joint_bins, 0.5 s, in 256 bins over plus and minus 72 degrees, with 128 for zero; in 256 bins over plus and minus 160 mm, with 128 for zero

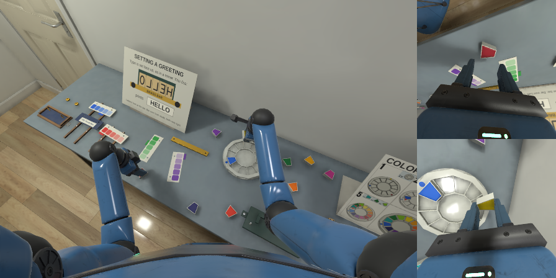R joints -4 16 88 0 -84 107, 610 -177 95, 35 3 -94, 92 -22 33, 36. L joints 20 1 104 16 -97 -74, 463 290 70, 21 -21 -96, 83 55 6, 53. Torso joints 735. Base. Head 0 57. Camera 101 0 848, 54 0 -84, 0 -100 0

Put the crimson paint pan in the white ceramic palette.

128 128 128 128 128 128 72 131 130 123 131 127 128 143 128 128 128 128 128 128
